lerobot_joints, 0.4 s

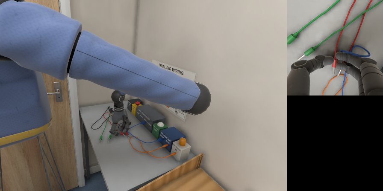R joints 69 23 -98 117 -83 -31 173, 549 6 16, 11 2 -99, 97 19 11, 4, tips 0 -15 159, 15 10 160, -15 13 161. Torso joints 829. Base. Camera 102 -672 612, 62 69 -37, 76 -64 9
{"j1.pos": 69.4, "j2.pos": 22.8, "j3.pos": -98.3, "j4.pos": 116.7, "j5.pos": -83.4, "j6.pos": -31.0, "j7.pos": 172.6, "grip.pos": 3, "thumb_x.pos": 0.0, "thumb_y.pos": -14.8, "thumb_z.pos": 159.2, "index_x.pos": 15.2, "index_y.pos": 9.9, "index_z.pos": 160.5, "middle_x.pos": -15.2, "middle_y.pos": 13.2, "middle_z.pos": 160.7, "t1.pos": 828.8, "forward.pos": 0.0, "left.pos": 0.0, "turn_left.pos": 0.0}

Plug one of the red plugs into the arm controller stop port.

{"j1.pos": 79.1, "j2.pos": 21.1, "j3.pos": -100.4, "j4.pos": 118.2, "j5.pos": -81.9, "j6.pos": -17.1, "j7.pos": 155.4, "grip.pos": 0, "thumb_x.pos": 0.0, "thumb_y.pos": 0.2, "thumb_z.pos": 148.9, "index_x.pos": 15.2, "index_y.pos": -2.5, "index_z.pos": 152.6, "middle_x.pos": -15.2, "middle_y.pos": -1.2, "middle_z.pos": 153.2, "t1.pos": 828.1, "forward.pos": 0.0, "left.pos": 0.0, "turn_left.pos": 0.0}
